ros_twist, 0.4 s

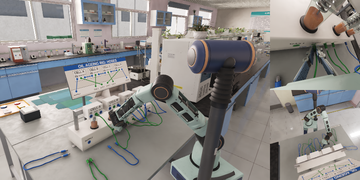R 544 254 56, 65 -38 -66, 27 -69 67, 12. Base. Camera -441 663 727, 83 -43 -34, -45 -89 2

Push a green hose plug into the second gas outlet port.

twist: {linear: {x: 0.034, y: 0.010, z: 0.005}, angular: {x: 0.02, y: -0.03, z: 0.01}}
gripper: {position: 0.000}
cmd_vel: {linear: {x: -0.001, y: 0.000}, angular: {z: 0.001}}
